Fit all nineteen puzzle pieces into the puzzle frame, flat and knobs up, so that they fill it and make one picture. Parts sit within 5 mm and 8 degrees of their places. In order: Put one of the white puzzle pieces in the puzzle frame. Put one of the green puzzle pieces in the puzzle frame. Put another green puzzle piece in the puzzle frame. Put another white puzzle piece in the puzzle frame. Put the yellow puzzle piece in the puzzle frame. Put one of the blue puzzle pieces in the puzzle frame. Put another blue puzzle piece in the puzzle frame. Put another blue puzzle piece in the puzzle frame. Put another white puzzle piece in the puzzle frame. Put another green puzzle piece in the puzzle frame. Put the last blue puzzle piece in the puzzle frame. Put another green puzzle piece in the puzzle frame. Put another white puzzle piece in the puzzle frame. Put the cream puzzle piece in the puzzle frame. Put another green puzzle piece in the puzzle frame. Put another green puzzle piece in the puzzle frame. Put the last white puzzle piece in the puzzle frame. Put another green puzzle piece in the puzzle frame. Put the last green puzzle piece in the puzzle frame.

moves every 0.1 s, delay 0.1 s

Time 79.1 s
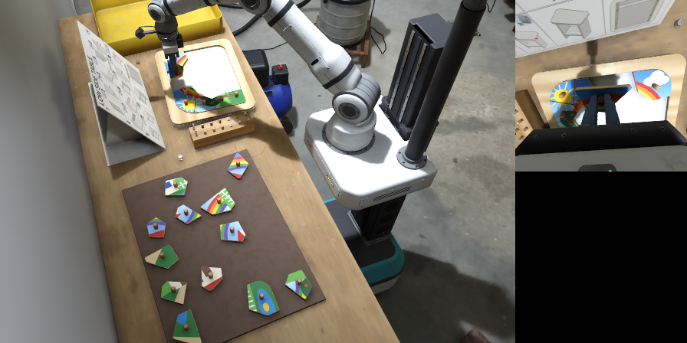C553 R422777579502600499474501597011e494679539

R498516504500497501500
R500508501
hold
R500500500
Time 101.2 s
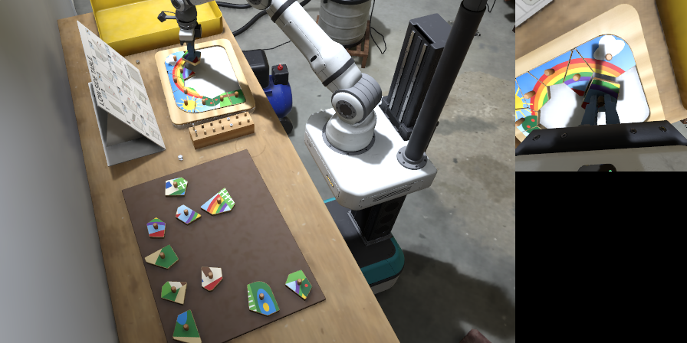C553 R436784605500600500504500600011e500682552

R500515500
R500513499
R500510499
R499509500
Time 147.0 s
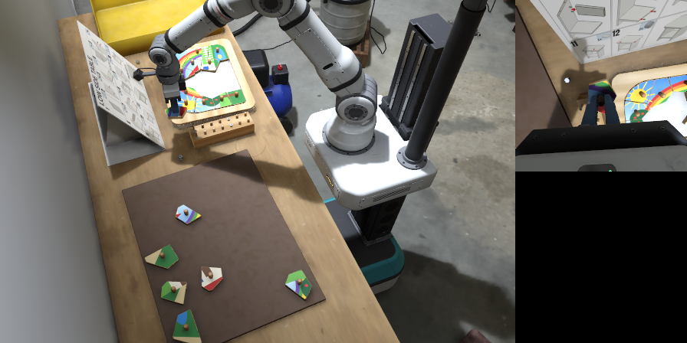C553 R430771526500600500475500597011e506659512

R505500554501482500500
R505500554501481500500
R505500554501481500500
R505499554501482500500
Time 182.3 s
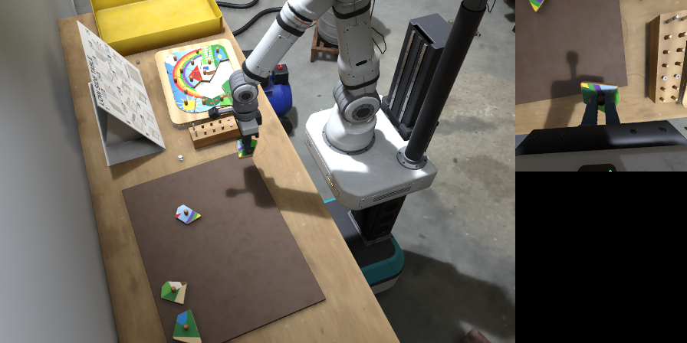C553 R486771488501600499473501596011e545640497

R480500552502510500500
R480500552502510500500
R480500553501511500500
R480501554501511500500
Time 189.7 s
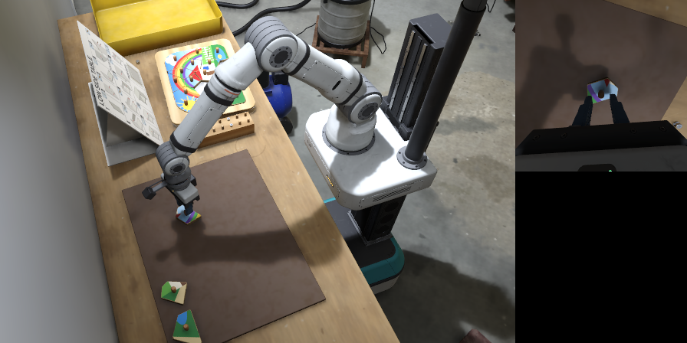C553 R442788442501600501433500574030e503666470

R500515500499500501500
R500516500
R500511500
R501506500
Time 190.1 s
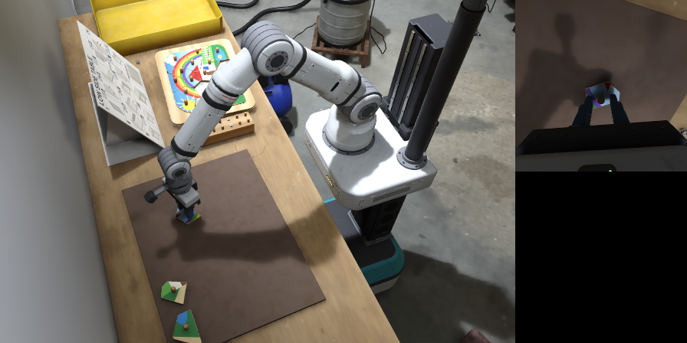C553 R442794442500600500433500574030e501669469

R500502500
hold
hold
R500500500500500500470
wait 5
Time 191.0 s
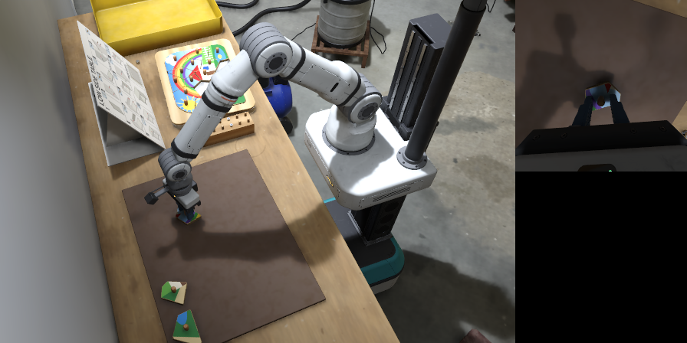C553 R442795441500600500433500574030e500669469

hold
hold
hold
hold
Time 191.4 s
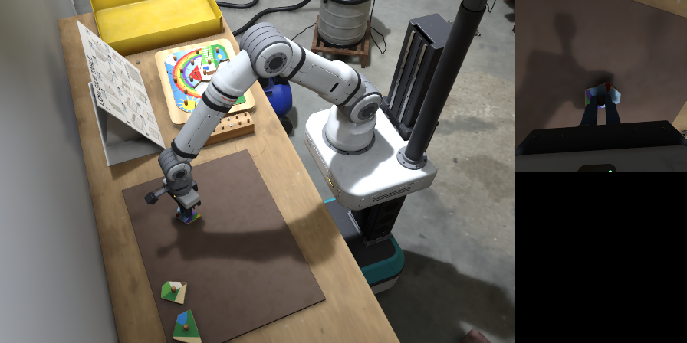C553 R442795441500600500433500574011e500669469

R501498500
R501491500
R500483501500501500500
R500473503500504500500
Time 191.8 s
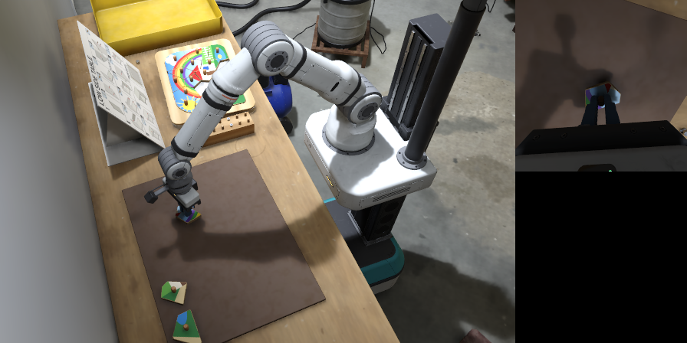C553 R442792442500600500434500575011e502667470

R500465506500507500500
R501460516500511500500
R502461527500514500500
R502471540500515499500
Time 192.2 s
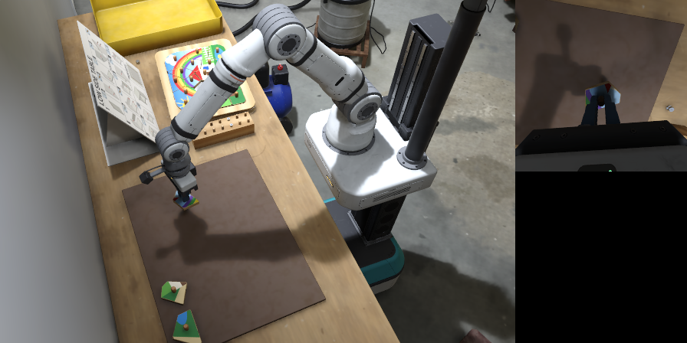C553 R442777446499600500444500583011e508661474

R501482550501515499500
R501493554501515500500
R501498555500516500500
R501500555500516500500
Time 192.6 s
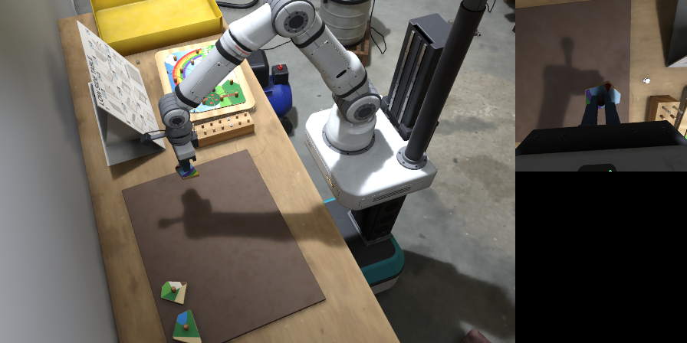C553 R443771471500600499467500595011e514653488

R501500556501515500500
R502500556501515500500
R502500556500516500500
R501500555500516500500
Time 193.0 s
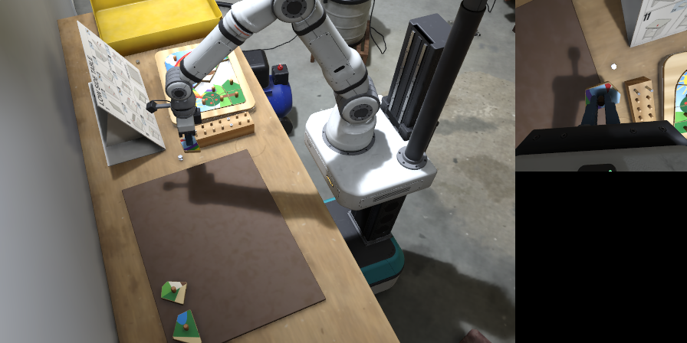C553 R444771496500600499491501600011e515651498

R501500555501515500500
R501500555501515500500
R501500556501516500500
R501499556501516500500
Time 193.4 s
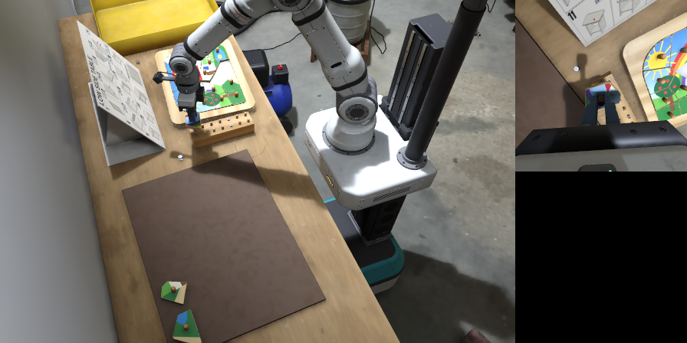C553 R445771517500600499511501599011e515651506

R501499555500515500500
R502500555500515500500
R501501556501516500500
R501500556501516500500
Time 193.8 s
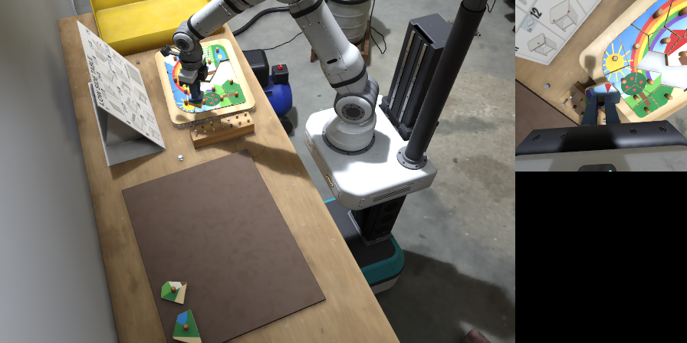C553 R446771541500600499535501594011e515653516

R501500555501515500500
R502505553501515500500
R501510550500515500500
R500517539500516500500
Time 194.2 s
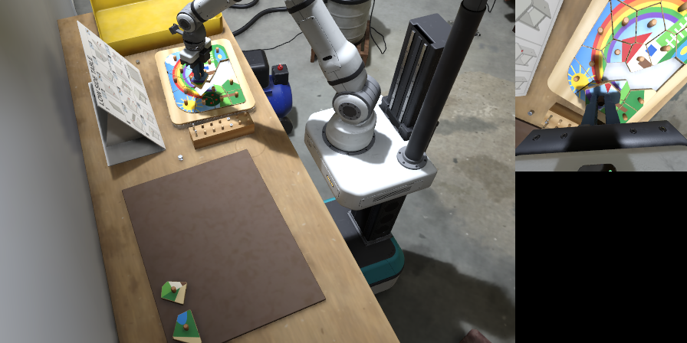C553 R447773567500600499558501581011e512659530

R500523526501515500500
R500522513501512500500
R500517505500509500500
R500509501
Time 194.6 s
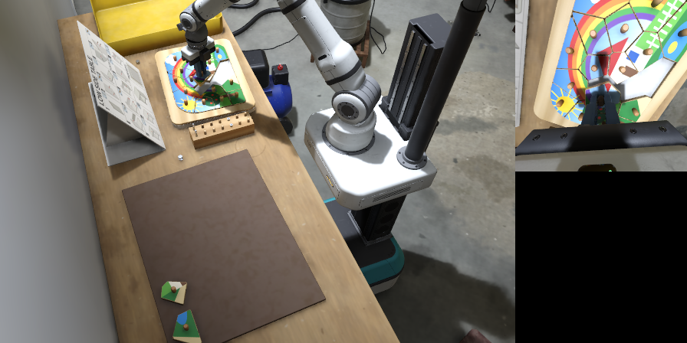C553 R447782575500600500572500569011e508664536

R501503500
hold
hold
R499505500
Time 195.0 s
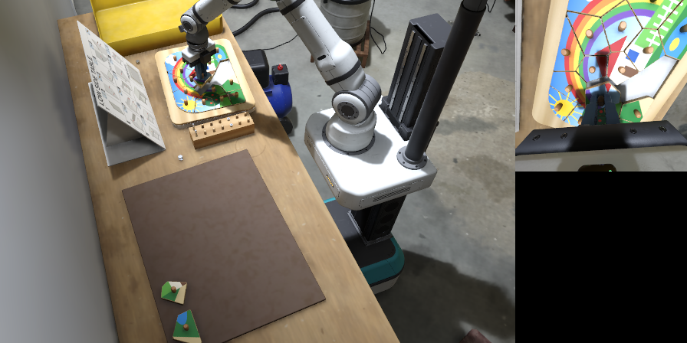C553 R447783575500600500573500568011e508664536

R498512499501500501500
R499515499
R500515499
R500513500
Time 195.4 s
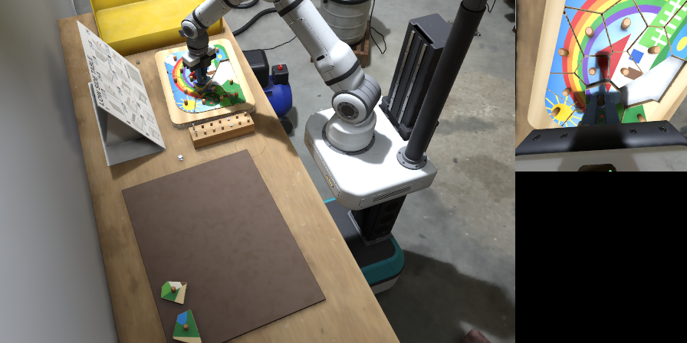C553 R447788575499600501573500568011e506666537

R500510500
R500508500
R500507500500501500500
R500504500
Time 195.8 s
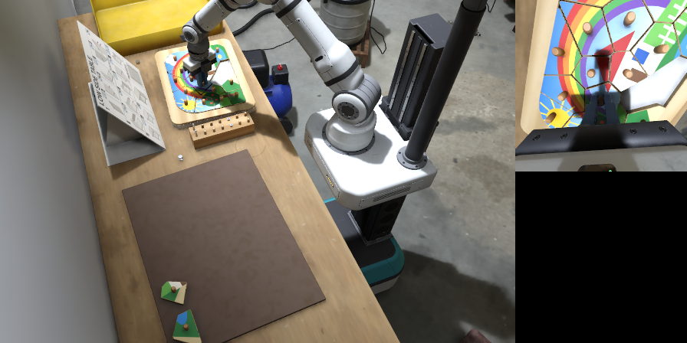C553 R447793575499600501573500568011e504669539

hold
hold
R500500500500500500519
hold
hold
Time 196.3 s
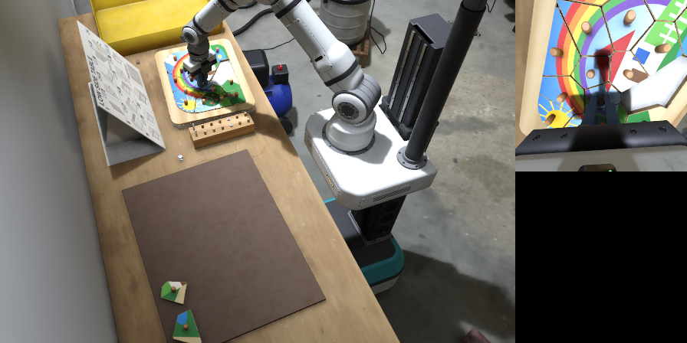C553 R447793575499600501573500568017e504669539

hold
hold
hold
R500496500
R500488500
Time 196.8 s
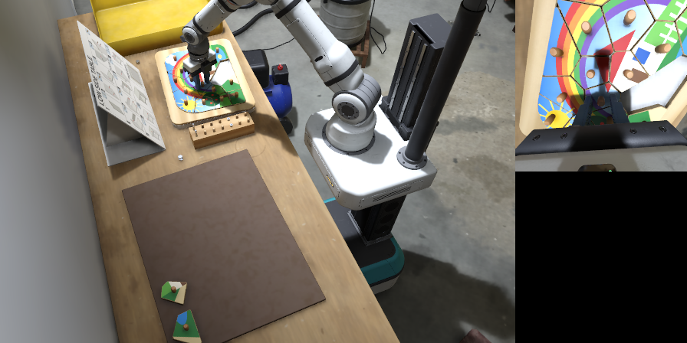C553 R447793575499600501573500568030e504669539

R500479497
R500471493
R500468483
R500471469
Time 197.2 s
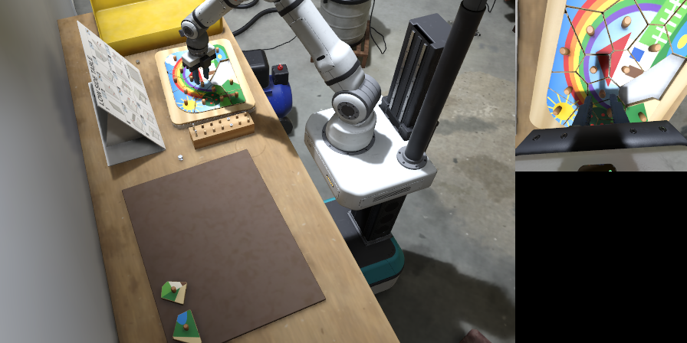C553 R446783573499600501574500568030e509662534

R499479456500499499500
R498489449
R498496447
R499499446499500500500
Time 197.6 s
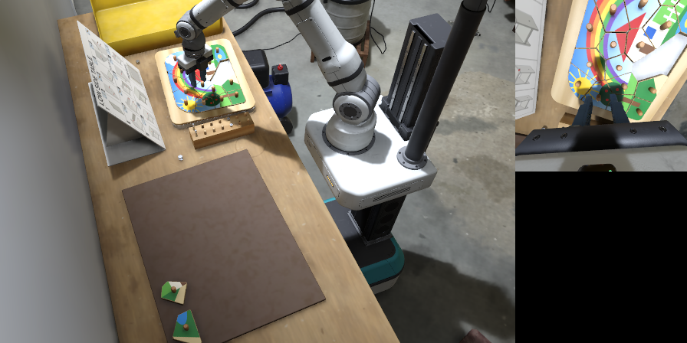C553 R446775553500600501573499568030e512656522

R498499446
R498500446
R498500446
R499500446
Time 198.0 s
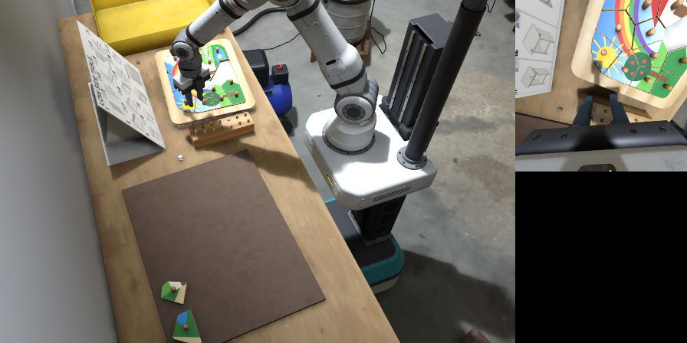C553 R445775529500600501573500568030e513654511

R499500446
R498500446499499500500
R498500446
R498500446
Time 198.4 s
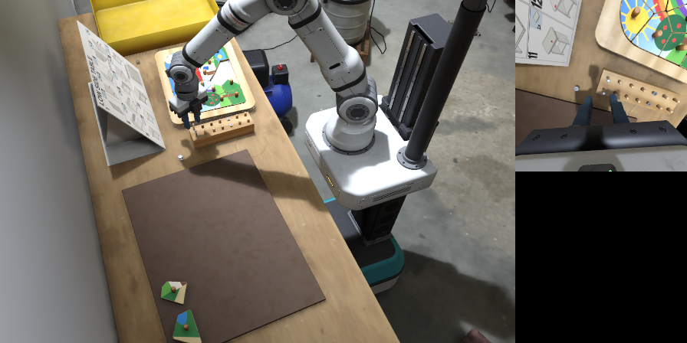C553 R444775508500600501573500569030e513653503

R498499446
R498499446
R498500446
R499500446
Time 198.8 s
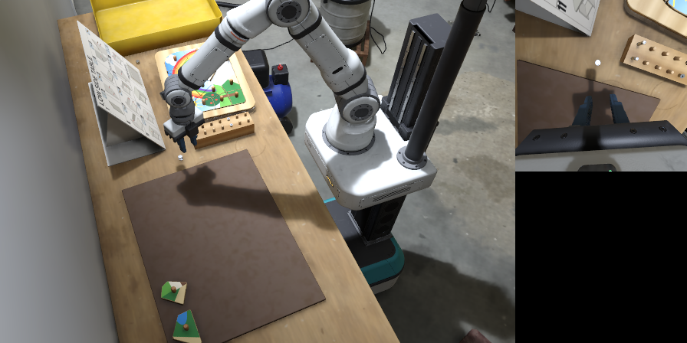C553 R442775482500600501572500569030e511654490

R499500445
R499500446500499500500
R498500446
R498500446
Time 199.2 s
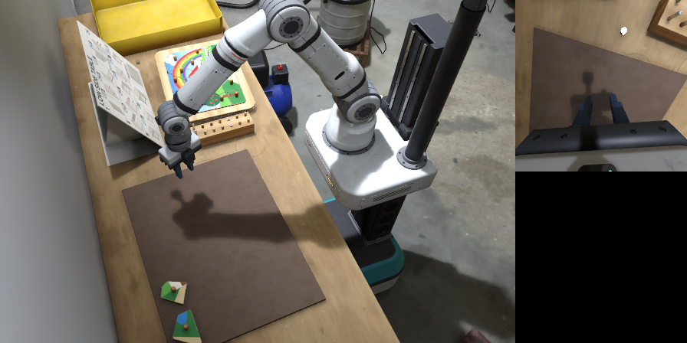C553 R441775458499600502572499570030e510658479

R498500446
R498499446
R498500446499499500500
R499500446
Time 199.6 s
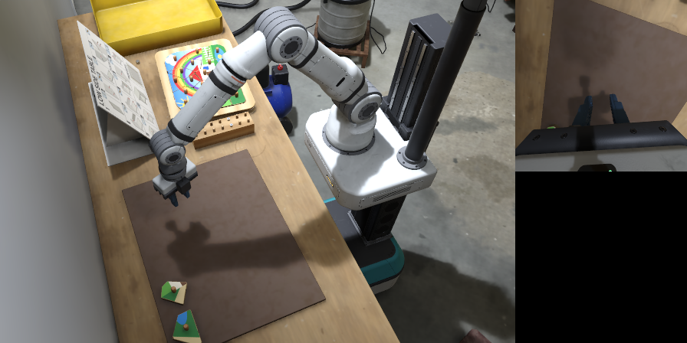C553 R440775434499600502572499570030e508663467

R499500446
R498499446
R498500446
R499500446
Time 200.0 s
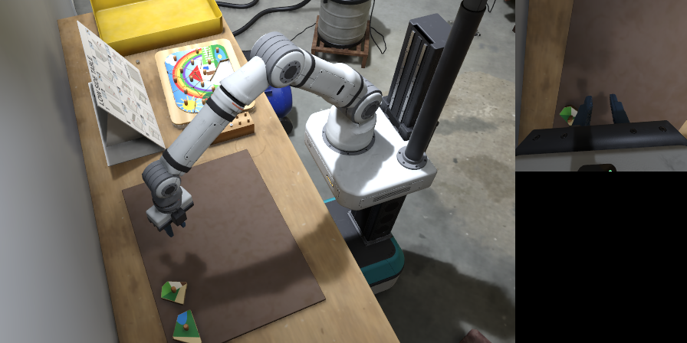C553 R439775410500600501571499570030e506672455

R499504448
R498510451499499500500
R498518459
R499525472
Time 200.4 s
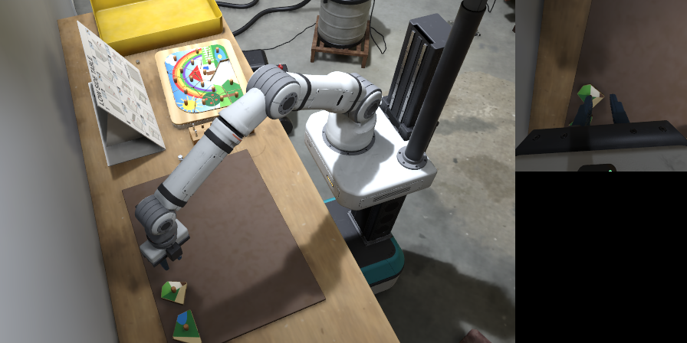C553 R438778388500600501571499571030e503685443

R500525485
R500521494
R500513498
hold
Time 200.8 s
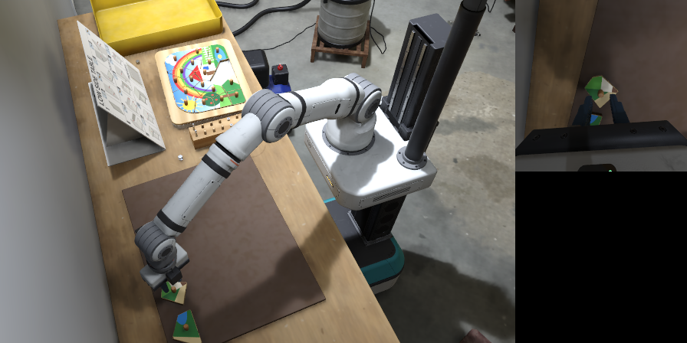C553 R438787382500600501571500571030e501692439

R500500500
hold
hold
R500507500500500499500
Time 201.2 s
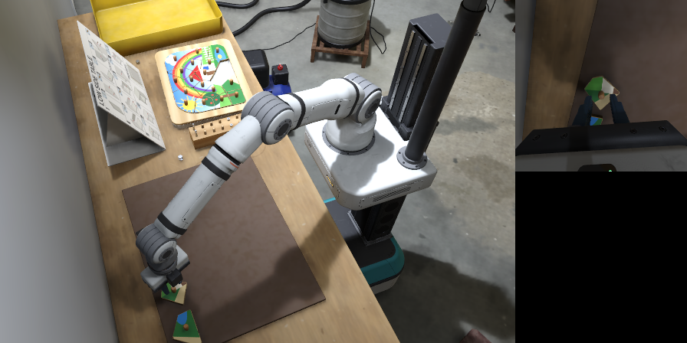C553 R438789382500600501571500571030e501692439

R501514500
R500516500
R500513500
hold
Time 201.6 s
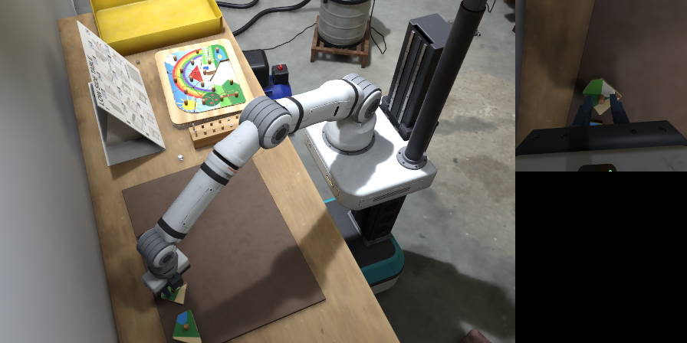C553 R438795382500600501571499571030e500696438

R500502500
hold
hold
R501499500500500500470
hold
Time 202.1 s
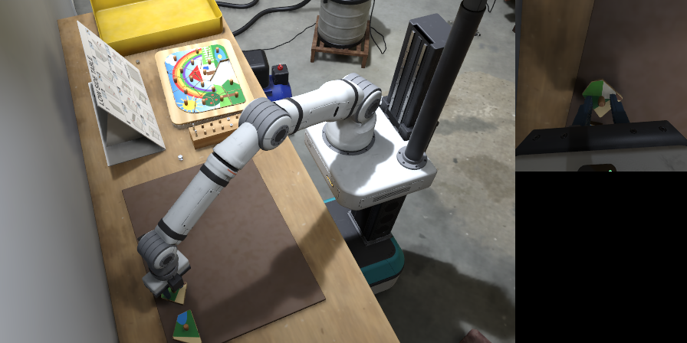C553 R438795382500600501571499571030e500696438

hold
hold
hold
hold
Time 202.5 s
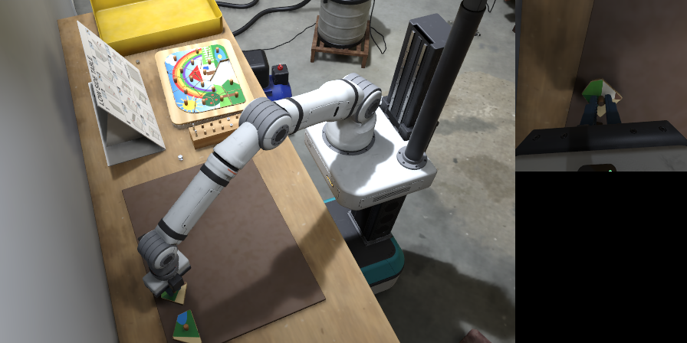C553 R438795382500600501571499571012e500696438

R500499500
R500492500
R500483501
R500472503500498500500
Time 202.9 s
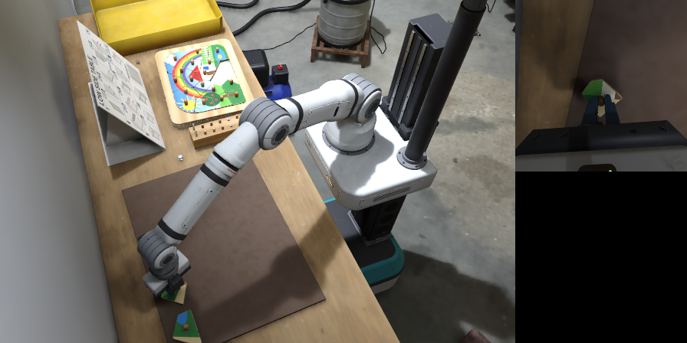C553 R438793382500600501571499571011e500694439

R501465506500496500500
R502460515500494500500
R503460526500492500500
R504469539500491500500
